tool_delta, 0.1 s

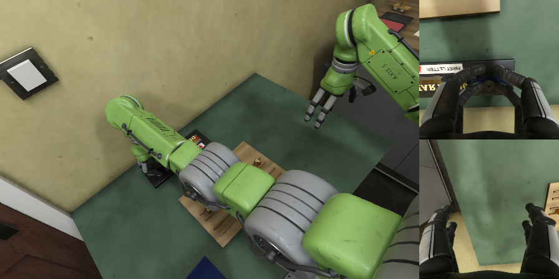R 275 573 512, 0 100 0, -82 0 -58, 126, tips 18 -74 147, 18 74 147, -18 74 147, -18 -74 147. L -266 658 409, 5 100 -6, -80 1 -60, 12, tips 19 14 145, 18 -14 145, -18 -17 146, -18 19 146. Base. Camera 703, -12 79 60, 99 16 0

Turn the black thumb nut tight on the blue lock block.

R500500500500500500500 L498509499495500560488t500495498i500508498m500511496r500489496 B500500500
